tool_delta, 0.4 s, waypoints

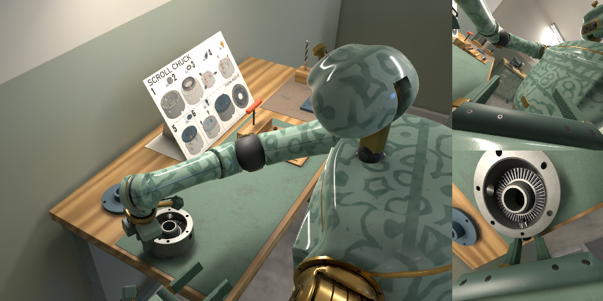R -226 850 722, -13 98 18, 55 22 -81, 25. L -49 723 520, 73 -21 65, 51 -47 -72, 110. Base. Camera 897, -1 62 79, 100 2 0

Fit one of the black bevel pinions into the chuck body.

R487500499501501501500 L500500500 B500500500
